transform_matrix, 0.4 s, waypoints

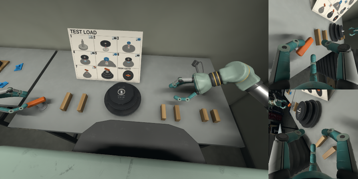R 427 -162 150, 1 82 -57, 0 -57 -82, 55, tips 0 -36 147, 31 18 147, -31 18 147. L 341 573 113, 46 -68 -57, 32 -47 82, 54, tips 0 35 147, 30 -18 147, -30 -17 146. Base. Head 5 56. Camera 95 7 625, 55 4 -83, 8 -100 0
right matrix: 1.000 0.002 0.006 0.427 -0.003 -0.573 0.819 -0.162 0.005 -0.819 -0.573 0.150; gripper: 0.055; thumb: 0.000 -0.036 0.147; index: 0.031 0.018 0.147; middle: -0.031 0.018 0.147
left matrix: 0.831 0.316 0.458 0.341 0.556 -0.475 -0.682 0.573 0.002 0.821 -0.570 0.113; gripper: 0.054; thumb: 0.000 0.035 0.147; index: 0.030 -0.018 0.147; middle: -0.030 -0.017 0.146
base: 0.000 0.000 0.000
head: 0.080 0.978

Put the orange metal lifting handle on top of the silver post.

right matrix: 1.000 0.002 0.006 0.427 -0.004 -0.573 0.820 -0.164 0.005 -0.820 -0.573 0.150; index: 0.030 0.018 0.146; middle: -0.031 0.017 0.147
left matrix: 0.826 0.322 0.462 0.351 0.563 -0.471 -0.679 0.556 0.000 0.821 -0.571 0.069; middle: -0.030 -0.018 0.146
head: 0.081 0.976
